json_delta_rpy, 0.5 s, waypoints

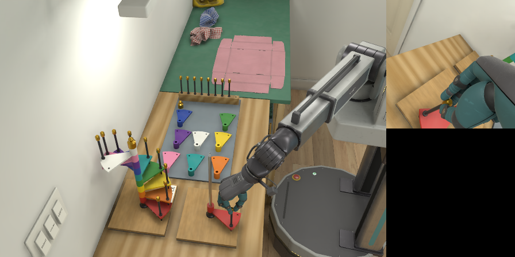R 413 649 960, -2 -1 -100, 91 42 -3, 4, tips 15 38 122, 23 56 121, 6 58 123, -8 28 64, -17 31 56. Base. Camera 290 1380 1966, 23 -71 -67, -96 -27 -4

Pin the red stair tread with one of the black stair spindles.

{"arm": {"position": {"x": -0.8, "y": -2.0, "z": -1.6}, "grip": 0.00, "thumb": {"thumb_x": 0.1, "thumb_y": 6.0, "thumb_z": -2.0}, "index": {"index_x": -0.6, "index_y": -2.6, "index_z": -0.9}, "middle": {"middle_x": 0.0, "middle_y": -4.0, "middle_z": -2.0}, "ring": {"ring_x": -0.5, "ring_y": 0.4, "ring_z": -0.4}, "little": {"little_x": 0.2, "little_y": 0.1, "little_z": 1.2}}, "base": {"forward": 0.1, "left": -0.2, "turn_left": 0.0}}
